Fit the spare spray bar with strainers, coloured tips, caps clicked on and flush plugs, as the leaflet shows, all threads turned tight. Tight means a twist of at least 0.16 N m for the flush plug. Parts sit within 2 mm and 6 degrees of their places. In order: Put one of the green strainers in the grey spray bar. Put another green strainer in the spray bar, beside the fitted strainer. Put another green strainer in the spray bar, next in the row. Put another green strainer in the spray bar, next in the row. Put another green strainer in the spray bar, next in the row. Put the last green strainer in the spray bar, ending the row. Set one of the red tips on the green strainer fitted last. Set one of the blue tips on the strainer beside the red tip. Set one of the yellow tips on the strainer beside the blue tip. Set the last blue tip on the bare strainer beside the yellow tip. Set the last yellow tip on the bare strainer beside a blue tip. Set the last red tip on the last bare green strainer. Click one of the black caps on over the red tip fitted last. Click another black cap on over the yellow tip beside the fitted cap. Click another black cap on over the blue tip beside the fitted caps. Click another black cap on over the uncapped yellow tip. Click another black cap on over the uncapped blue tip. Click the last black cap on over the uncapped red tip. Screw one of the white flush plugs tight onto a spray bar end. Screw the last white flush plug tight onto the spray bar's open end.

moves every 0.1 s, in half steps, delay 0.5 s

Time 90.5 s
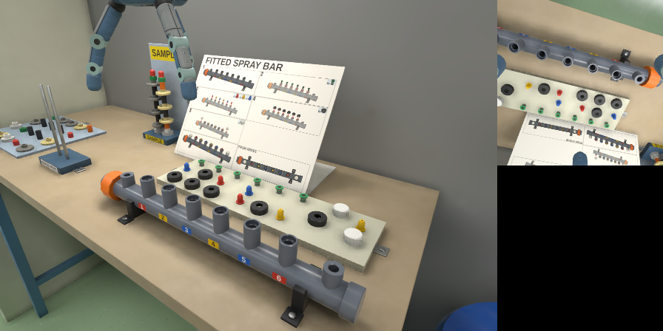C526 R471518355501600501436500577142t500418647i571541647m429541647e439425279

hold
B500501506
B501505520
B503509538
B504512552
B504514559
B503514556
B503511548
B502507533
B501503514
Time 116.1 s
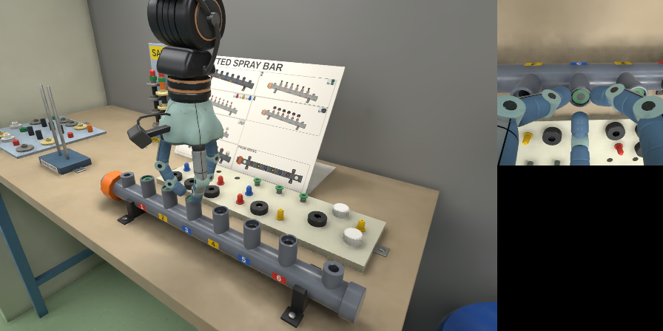C526 R479562356496600501459497591024t500480647i517510647m483509647e449436306

R533484551500488500500
R547506576500482498500t500499500i501500500m499501500
R556526589500478498500
R556536589500478498500t500499500i502500500m499501500
R556540587502478498500t500499500
R556538587502478498500
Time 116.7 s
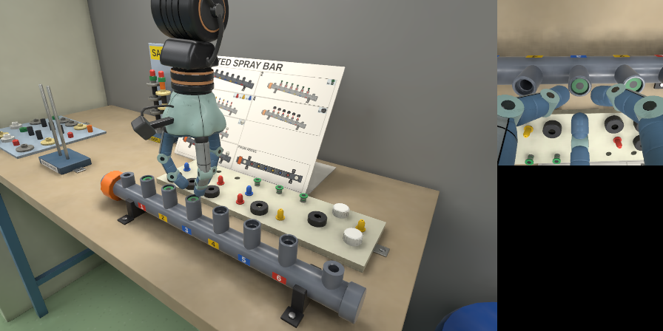C526 R482558360496600501457497590024t500480647i517511646m483510647e450438308

R554538583502478496500
R550538580502476496500
R540530563502476496500
R528520544502478498500
R514510523
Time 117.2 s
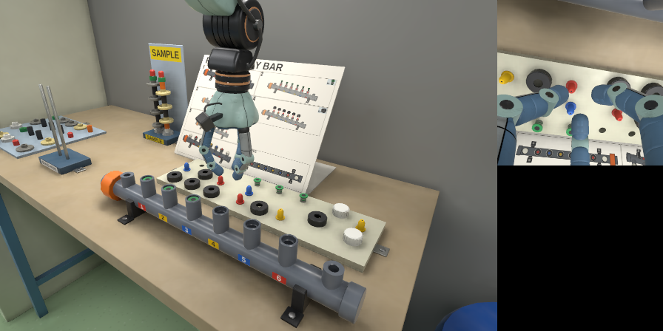C526 R497566384497600500440499580027t500478647i519510647m482511647e461456325

R505504508502496498500
hold
hold
R500514498
R500528498
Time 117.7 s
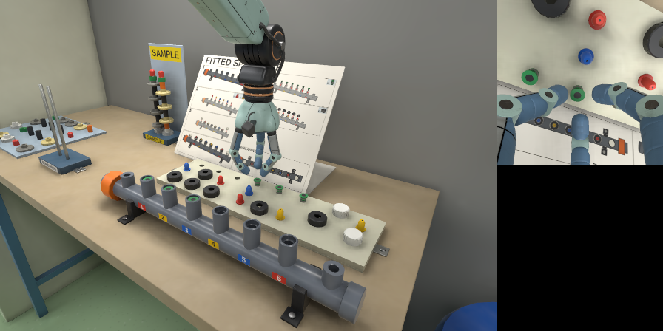C526 R508573400499600499425500566027t500478647i519511647m482511647e466474335

R500532498
R500526498
R500514500
R500504500
hold
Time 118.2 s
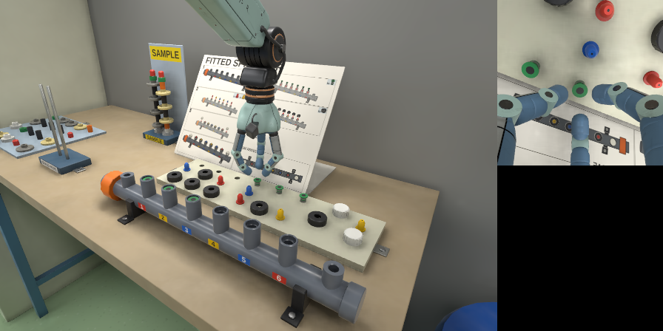C526 R508576401500600500424500565027t500478647i519511647m482511647e466475335

Rt500506500i496498500m505497500
hold
Rt500506500i496498500m506497500
Rt500506500i495498500m506497499
Rt500506500i495498500m506497499
Rt500502499i498499499m503498498
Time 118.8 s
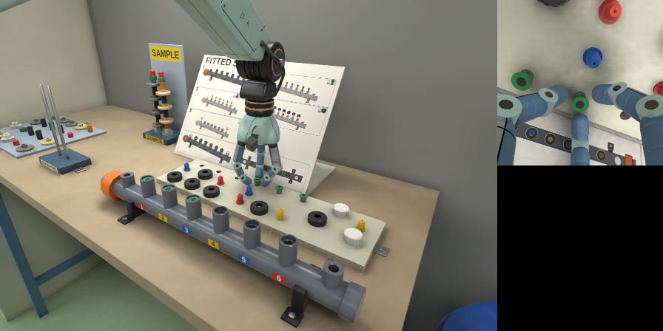C526 R508580400500600500424500565027t500478647i519511647m482511647e467476336

Rt500503498i495497497m505496497
hold
Rt500503498m504497498
hold
hold
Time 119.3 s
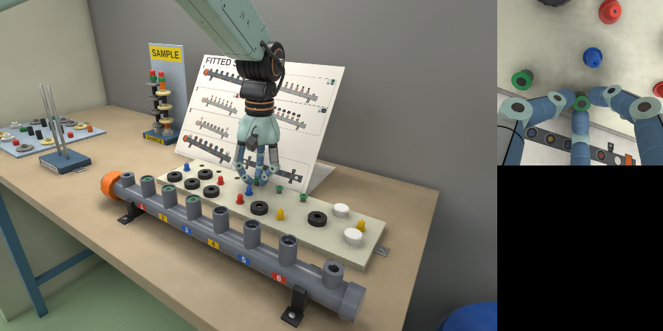C526 R508580400500600500424500565014t500486648i515509648m488508648e467476336

R500482500500502500500
R500462496500504500500
R492446477500510500500
R483440451500516500500
R477442426500518500500
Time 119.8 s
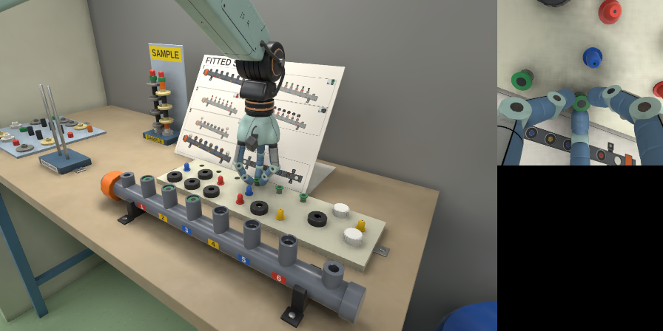C526 R508580400500600500424500565014t500486647i514508647m488507647e467476336

R472452410500518500500
R471460404498518502500
R471462404498518502500
R469464404498520500500
R469464400498520500500
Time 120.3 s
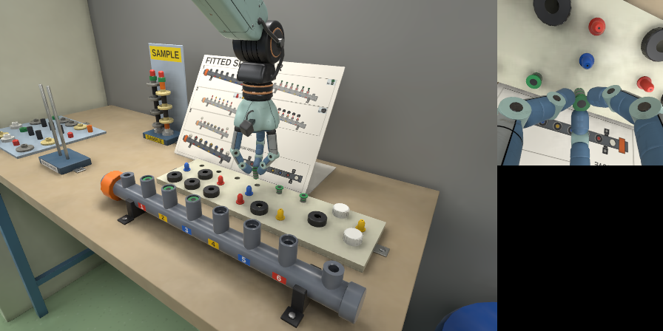C526 R505568393501600500430500572014t500486647i514508647m488507647e463460327

R469470404498518502500
R472478412498518502500
R477488430498518500500
R485496449498518500500
R493500472
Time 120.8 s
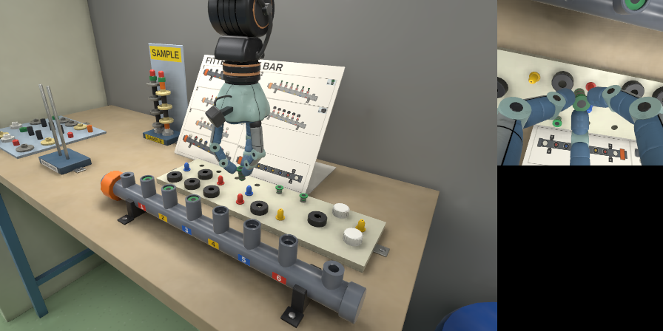C526 R497557367501600501444500583014t500486647i514508647m488507647e455440309

R497500492498504502500i497497498m505498498
R500502500
R500502502498500500500
hold
hold
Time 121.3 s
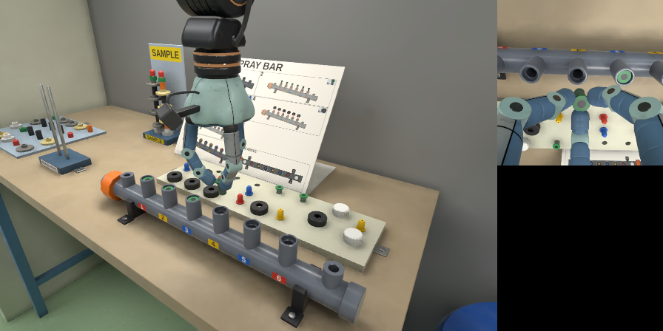C526 R491553348501600501458499591014t500486647i514508647m488507647e449433298

R504512500501500514500
R506524499504500524500
R506528499504500518500i495498498m503497498
R502524500
R500522500
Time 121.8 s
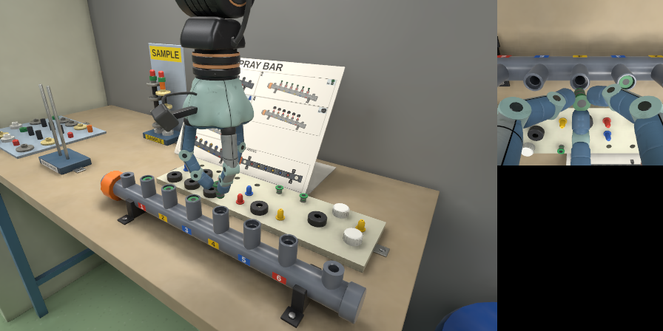C526 R491553348500600500459500591014t500486647i515507647m489508647e449433299

R500518500
R500514500
R500510500t500502499i496499499m503498499
Rt500501500i499500500m501499500
Rt500499500i501500500m499501500
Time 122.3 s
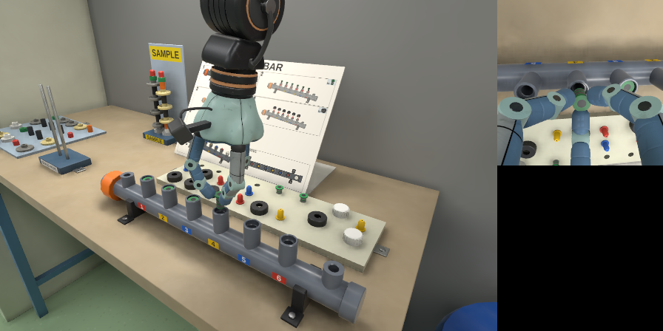C526 R492559347488599501459494591014t500486647i515508646m488507647e456437302

Rt500497500i503501500m497502500
Rt500495500i504502500m496502500
hold
Rt500497500i500501500m497502500
hold
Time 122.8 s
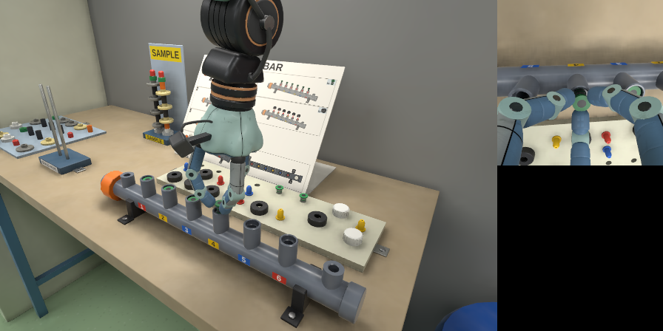C526 R492562347489599501459494591015t500485647i515508647m488508647e456438303

hold
hold
R505484510
R514470525500496500500
R533482551502488498500
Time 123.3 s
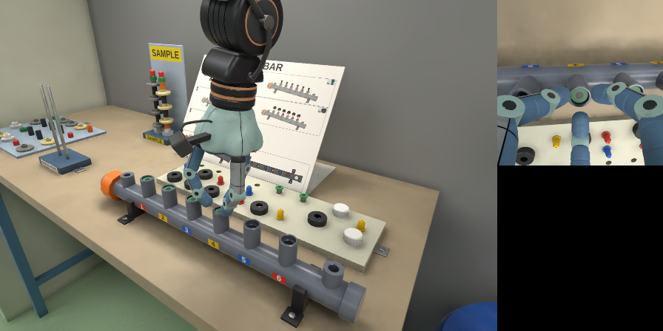C526 R492562347489599501459494591024t500480647i519510647m483510647e456438303

R547508576502482496500t500499500i501501500m499500500
R556526589499478494500
R557536591501478492500t500499500
R554538587501478492500
R554540589501476494500
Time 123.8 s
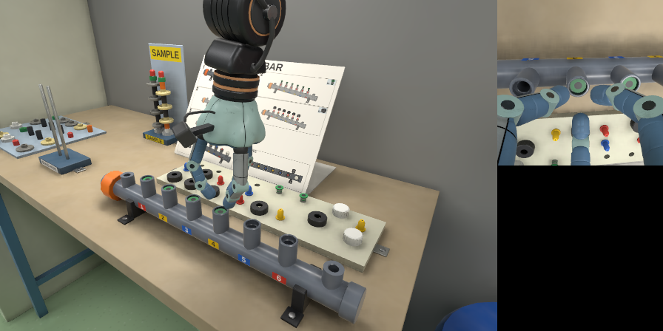C526 R494558351489599501457494590025t500480647i518510647m483511647e457439305

R552540586503478494500
R550538580503478492500
R538528563503478492500
R526520546503478494500
R514510523502486496500
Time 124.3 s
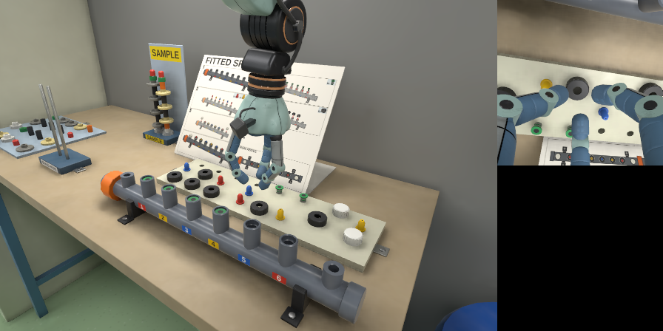C526 R509565375494600499440497580027t500479647i519511647m482511647e467457322

hold
hold
hold
R502516500
R502530498
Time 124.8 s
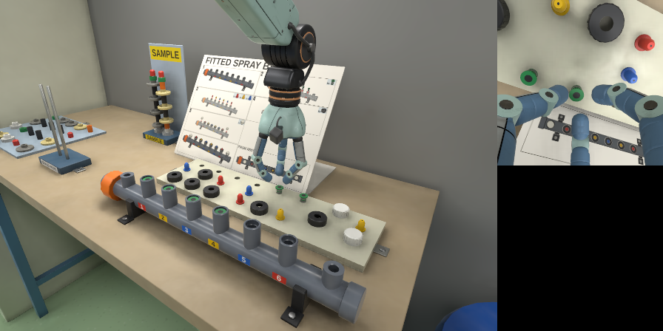C526 R519573392499600500425500566027t500478647i519511647m482511647e472473331

R500534498
R500526498
R500514500
R500504500
hold
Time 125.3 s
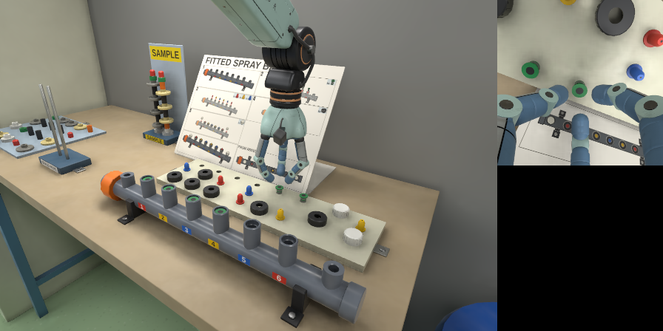C526 R520576392500600500424500565027t500478647i519511647m482511647e472474331

R500500500t500506500i495497500m506497500
hold
Rt500506500i495497500m506496500
Rt500506500i495497500m506496499
Rt500502500i499499500m502498499
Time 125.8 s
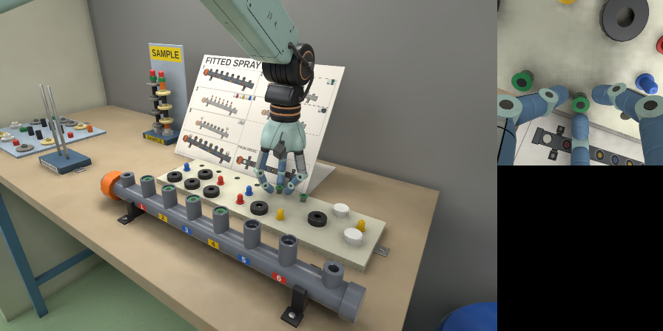C526 R519580392500600500424500565027t500478647i519511647m482511647e473476332

Rt500503498i495497497m506496497
Ri494497496
Ri495497497m505497497
Rt500504498i496498498
hold
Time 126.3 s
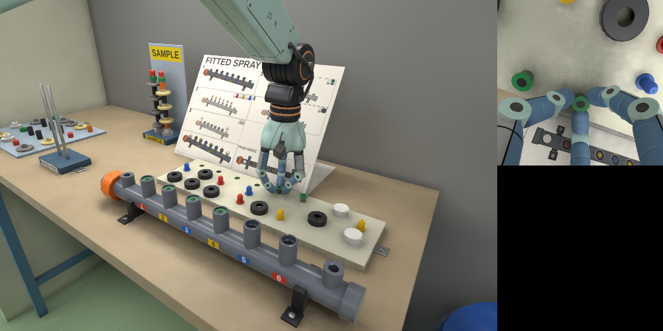C526 R520580392500600500424500565015t500485648i514508648m487508648e473476332

hold
R500482500
R500460496500504500500
R492444477500510500500
R483438451500516500500
